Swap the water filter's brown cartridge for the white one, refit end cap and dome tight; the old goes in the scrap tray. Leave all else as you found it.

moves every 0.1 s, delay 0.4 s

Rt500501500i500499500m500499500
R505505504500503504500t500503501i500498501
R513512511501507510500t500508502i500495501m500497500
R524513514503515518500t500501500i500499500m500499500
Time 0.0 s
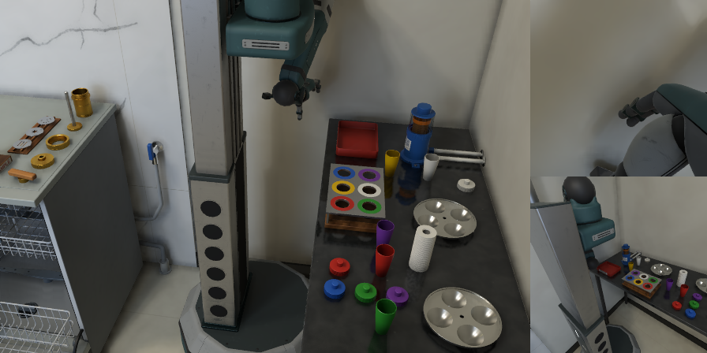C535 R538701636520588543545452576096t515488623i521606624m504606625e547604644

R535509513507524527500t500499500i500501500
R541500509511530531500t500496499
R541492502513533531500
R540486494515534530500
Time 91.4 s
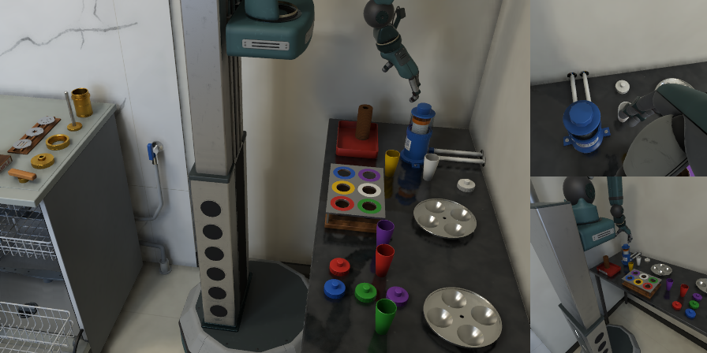C535 R599659587506584554563539433096t515488623i521606624m504606625e568517576

hold
hold
hold
hold
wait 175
done
